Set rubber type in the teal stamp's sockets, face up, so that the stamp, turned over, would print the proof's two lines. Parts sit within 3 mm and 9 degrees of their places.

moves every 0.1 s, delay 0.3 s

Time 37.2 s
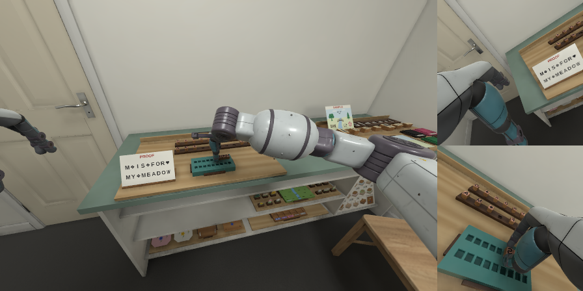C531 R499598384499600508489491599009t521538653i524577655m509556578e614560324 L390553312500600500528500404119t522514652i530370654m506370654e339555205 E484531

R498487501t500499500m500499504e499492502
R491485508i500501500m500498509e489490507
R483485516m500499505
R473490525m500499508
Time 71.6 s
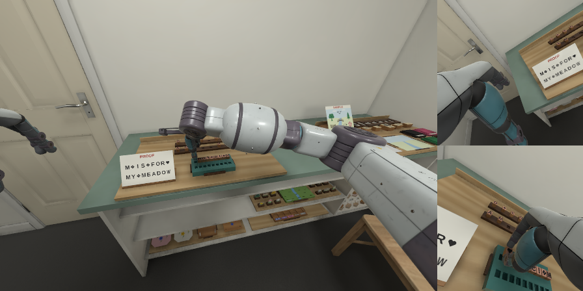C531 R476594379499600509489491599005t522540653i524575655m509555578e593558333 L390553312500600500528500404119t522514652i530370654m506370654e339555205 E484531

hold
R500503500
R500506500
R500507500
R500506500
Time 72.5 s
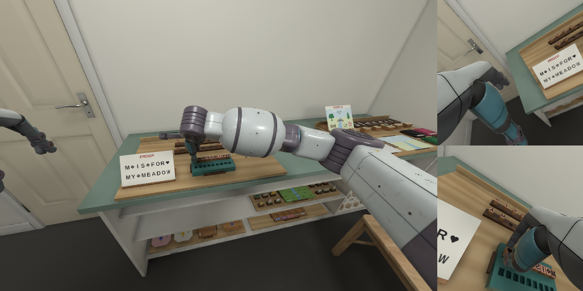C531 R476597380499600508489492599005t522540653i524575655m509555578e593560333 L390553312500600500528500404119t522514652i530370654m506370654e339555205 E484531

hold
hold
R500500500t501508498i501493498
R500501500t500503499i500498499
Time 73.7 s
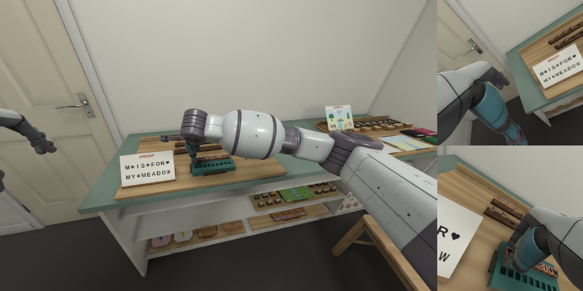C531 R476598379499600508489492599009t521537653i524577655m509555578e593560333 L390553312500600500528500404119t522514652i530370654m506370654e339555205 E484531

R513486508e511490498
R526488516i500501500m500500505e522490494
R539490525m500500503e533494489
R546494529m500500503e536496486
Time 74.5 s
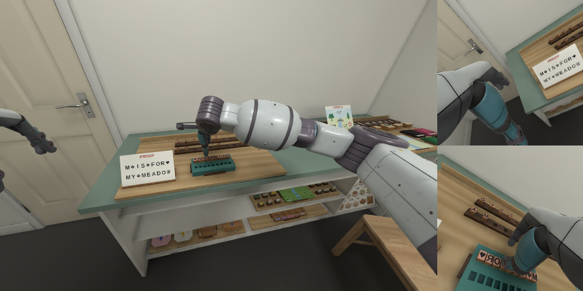C531 R490591389499600508489492599014t521534653i523582655m509554587e605556329 L390553312500600500528500404119t522514652i530370654m506370654e338555205 E484531

R548499530m499500503e528498484
R548500530e526498484
R549501530m500500502e523498485
R549502530e521498486
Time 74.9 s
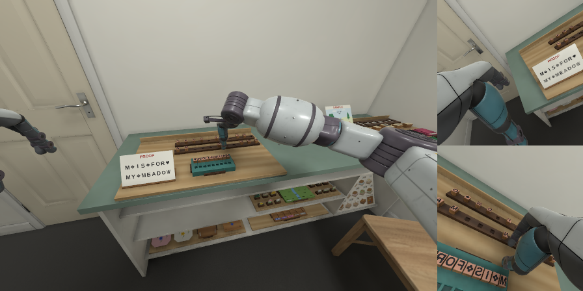C531 R510590401499600508489492599014t521534653i523582655m509554590e618555323 L390553312500600500528500404119t522514652i530370654m506370654e339555205 E484531

R548502531e517499488
R547503530e515500489
R547504529e513500490
R545506528e511501491
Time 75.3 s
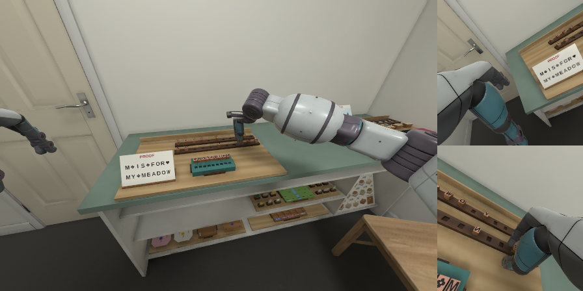C531 R530591413499600508489492599014t521534653i523582655m508554593e628554317 L390553312500600500528500404119t522514652i530370654m506370654e338555205 E484531

R537508523e508502493
R527511516e505502496
R514513509
R505514503
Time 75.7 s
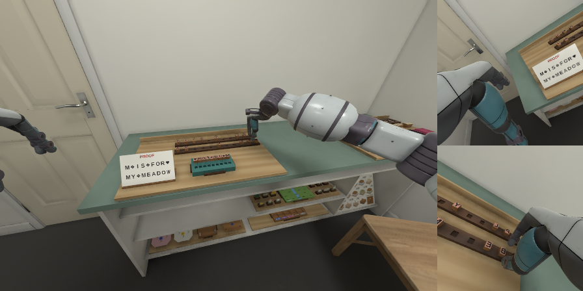C531 R550592426499600508489492599014t521534653i523582655m508554593e633554313 L390553312500600500528500404119t522514652i530370654m506370654e338555205 E484531

R500515500
R500514500
R499509500
hold
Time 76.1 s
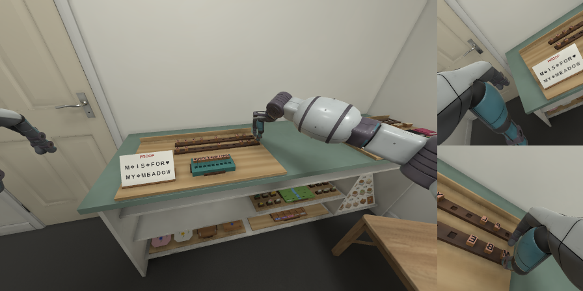C531 R557597430499600508489492599014t521534653i523582655m508554593e634555312 L390553312499600500528500404119t522514652i530370654m506370654e338555205 E484531

R500500500
hold
R500500500t500502500i500498500
Rt500505500i500495500
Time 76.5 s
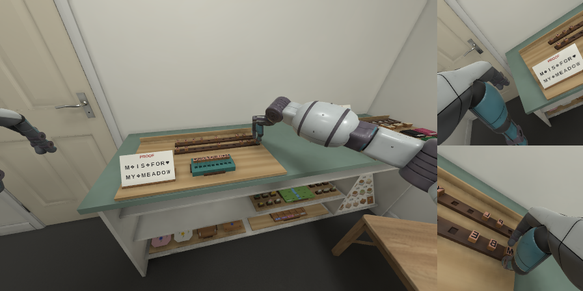C531 R557601430499600509489491599014t521534653i523582655m508554593e634557311 L390553312500600500528500404119t522514652i530370654m506370654e339555205 E484531

hold
Rt500505500i500495500
Rt500504500i501495500
Rt500499500i500499500
Rt501503499i501496499m500500499
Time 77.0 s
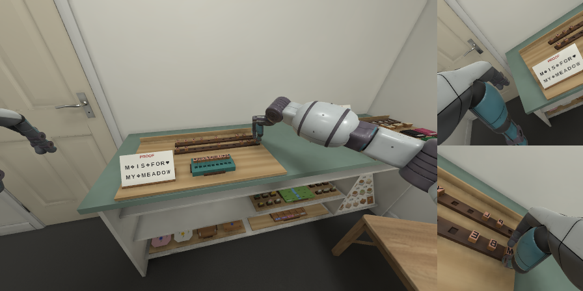C531 R557601430499600509489491599008t521537653i523578655m508554593e634557311 L390553312500600500528500404119t522514652i530370654m506370654e339555205 E484531

Rt501508497i501492497m500500496
Rt501511497i501490497
R500496500m500500496
R499490499m500500496
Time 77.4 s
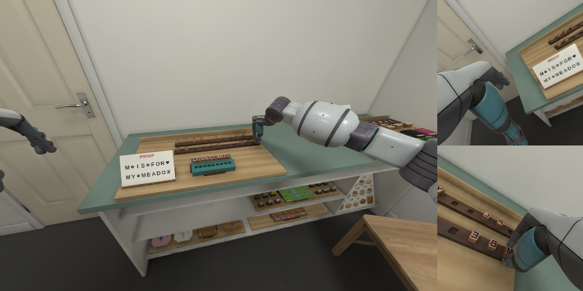C531 R557601430499600509489491599006t522538653i524576655m508554592e634557311 L390553312500600500528500404119t522514652i530370654m506370654e339555205 E484531

R495481493501500500500m500500496
R489476486m500500496
R480476474501500500500e505491497
R471481463501500500500m500500496e506492496
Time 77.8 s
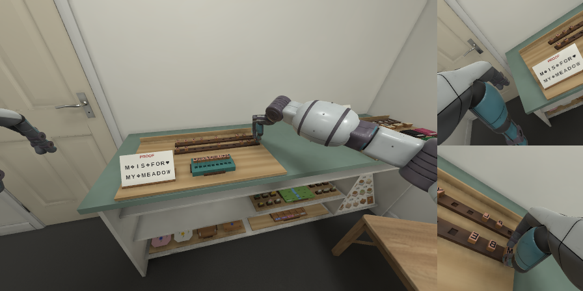C531 R557599430499600509489491599005t522540653i524575655m508554587e634556311 L390553312500600500528500404119t522514652i530370654m506370654e338555205 E484531

R466487457501500500500e504495497
R465492456501500501500m500500496e502499498
R465496455
R464499455500500500500m500501498
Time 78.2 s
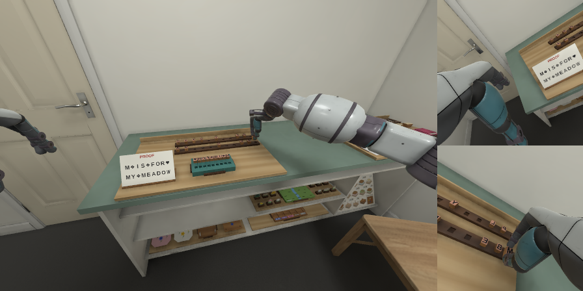C531 R547590418499599511489489599005t521540653i524575655m509554582e637553310 L390553312500600500528500404119t522514652i530370654m506370654e339555205 E484531

R464501455501500500500e494501505
R464503455e493501506
R465505456e491503508
R467507459500500500500e489507509
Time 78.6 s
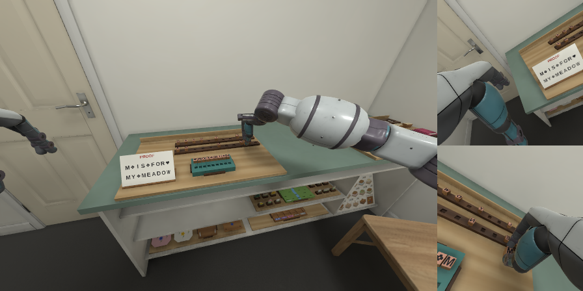C531 R533588400498599513489487599005t521540653i524575655m509555579e636554310 L390553312500600500528500404119t522514652i530370654m506370654e338555205 E484531

R473511467501500500500e489507508
R481512476
R490511487500499500500
R496508496
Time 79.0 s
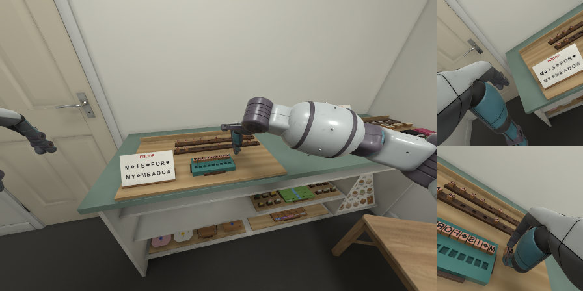C531 R521590384498599514489485598005t521540653i524575655m509555579e633555313 L390553312500600500528500404119t522514652i530370654m506370654e339555205 E484531

R500504500
hold
hold
hold
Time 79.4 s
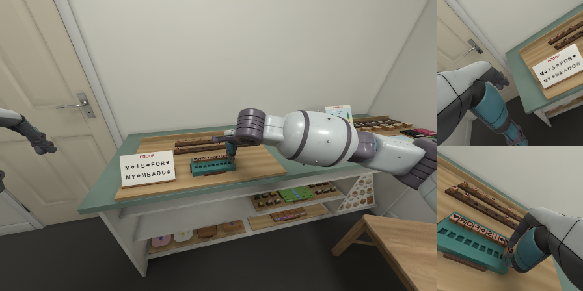C531 R515594378498599516489484598005t521540653i524575655m509555579e631557314 L390553312500600500528500404119t522514652i530370654m506370654e339555205 E484531

R500503500
R501506500
R501508500
R500506500
R500505500
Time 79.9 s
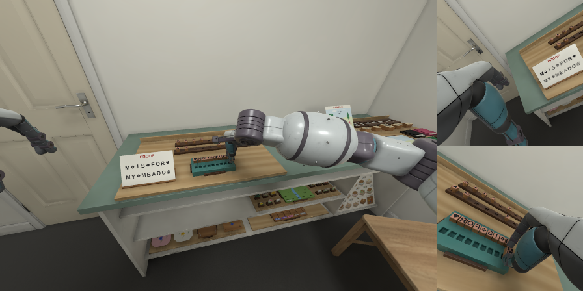C531 R515595378498599515489484598005t521540653i524575655m509555579e631558314 L390553312500600500528500404119t522514652i530370654m506370654e339555205 E484531

R500505500
hold
hold
hold
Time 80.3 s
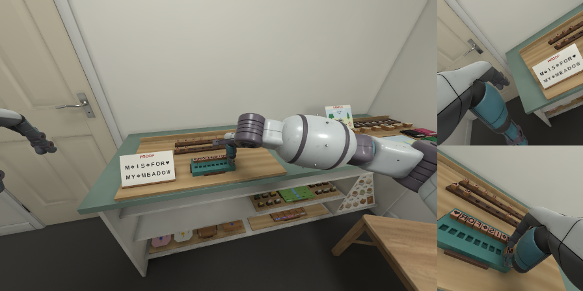C531 R515597377497599515489484598005t521540653i524575655m509555579e631559314 L390553312500600500528500404119t522514652i530370654m506370654e338555205 E484531

Rt501507498i501493498
R500500499t500502499i500498499
Rt500499500i500501500
hold
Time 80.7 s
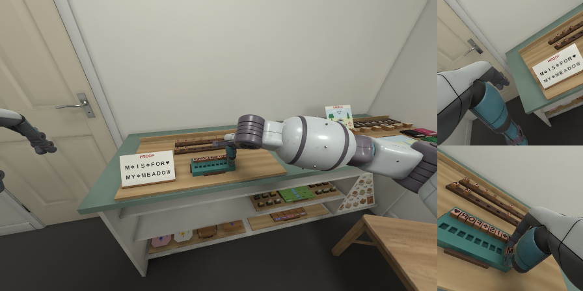C531 R516598378498599515489484598005t522540653i524575655m509555579e631559313 L390553312500600500528500404119t522514652i530370654m506370654e339555205 E484531

Rt500499500
R500499500t500499500i500501500
R500498500t500497500i499503500
R500495500t500497500i499504500
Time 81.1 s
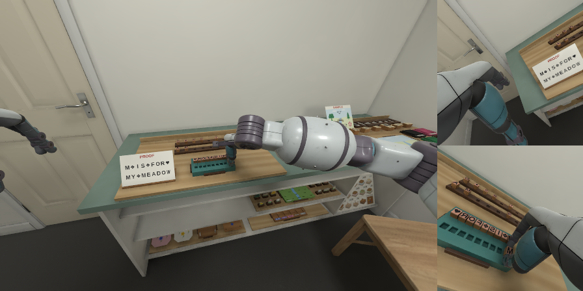C531 R515598377498599515489484598008t521538653i524577655m509555579e631559313 L390553312500600500528500404119t522514652i530370654m506370654e338555205 E484531

R500491500t500498500m500500502
R499487502m500497505
R496486512m500499509e494492506
R493487524499500500500m500500506e489492510
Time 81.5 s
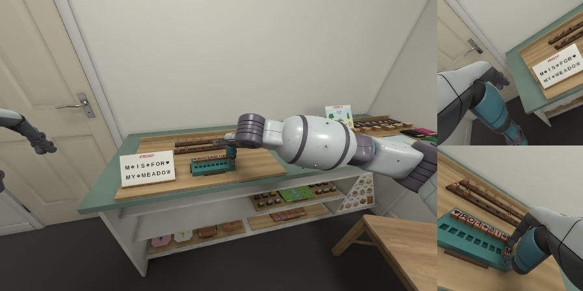C531 R516597377498599515489484598012t521535653i523580655m509555579e631559313 L390553312500600500528500404119t522514652i530370654m506370654e338555205 E484531

R490490537m500500504e481495514
R488494545498500500500m500500503e475498517
R487497549e474499517
R487499549499500500500m500500503e472499517
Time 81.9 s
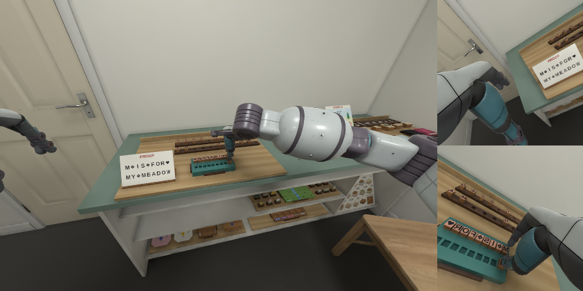C531 R513591386498599514489486598012t521535653i523581655m509554587e627556317 L390553312499600500528500404119t522514652i530370654m506370654e338555205 E484531

R487500549m500500503e470500517
R486500549500500500500e470500516
R486502549500500500500m500501502e468500516
R487503549500500500500e467500515
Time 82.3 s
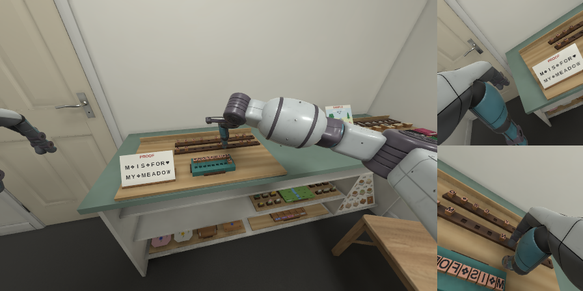C531 R508590406498599511489489599012t521535653i523581655m509553591e615555324 L390553312499600500528500404119t522514652i530370654m506370654e338555205 E484531

R487505547500500500500e465500515
R488506544500500499500e466499513
R490508535
R493510525500500500500
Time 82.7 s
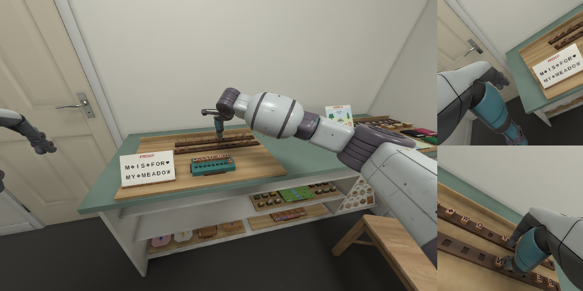C531 R502591426498600509489491599012t521535653i523581655m509554592e601555331 L390553312499600500528500404119t522514652i530370654m506370654e339555205 E484531

R497514513
R500516505
R500517500
R500515499
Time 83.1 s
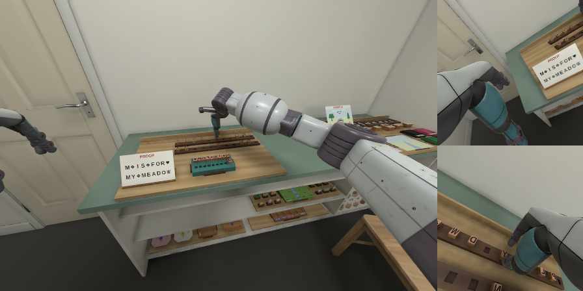C531 R499595436499600507488492599012t521535653i523581655m509554593e593555334 L390553312499600500528500404119t522514652i530370654m506370654e339555205 E484531

hold
R500503500
hold
hold
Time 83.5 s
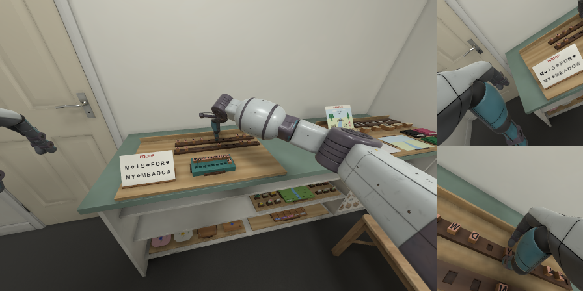C531 R499601437499600508488492599012t521535653i523581655m509554593e592559333 L390553312499600500528500404119t522514652i530370654m506370654e338555205 E484531

Rt500502500i500496500
Rt500504500i500495500
Ri500495500
Rt500503500i501494500
Rt500500501i500497500
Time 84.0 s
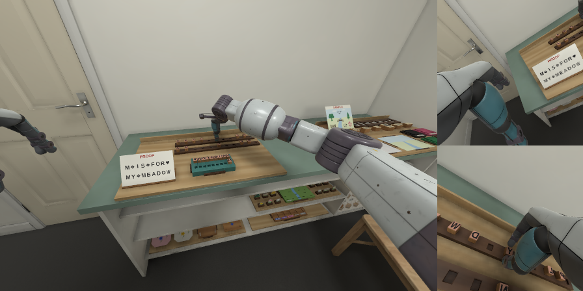C531 R499601437499600508488491599009t521537653i523578655m509554593e592559333 L390553312500600500528500404119t522514652i530370654m506370654e339555205 E484531

Rt501502500i501496499
Rt501507498i501493497m500500497
Rt501511497i501491497m500499496
R500498500
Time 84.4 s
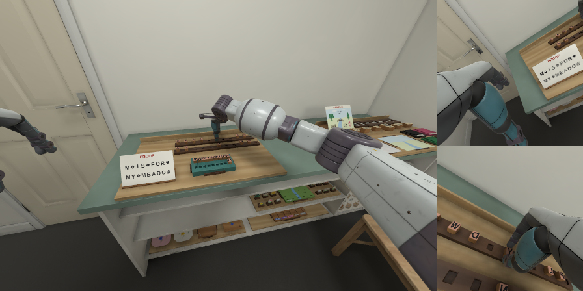C531 R499601437499600508488491599007t521537654i524575655m509554593e592559333 L390553312500600500528500404119t522514652i530370654m506370654e339555205 E484531

R500493500t501511497i502490497m500500496
R501486496m500500496e504491500
R502479490501500500500m500500496
R505475478i501490497m500500496
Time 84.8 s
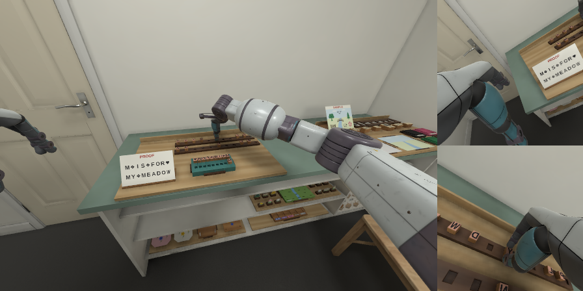C531 R499600437499600508488491599005t521539653i524574655m509554588e592559333 L390553312500600500528500404119t522514652i530370654m506370654e339555205 E484531

R507478464501501500500
R509483454501501501500m500500496e533496488
R510489449501500501500e534496487
R511494448m500501497e532499486
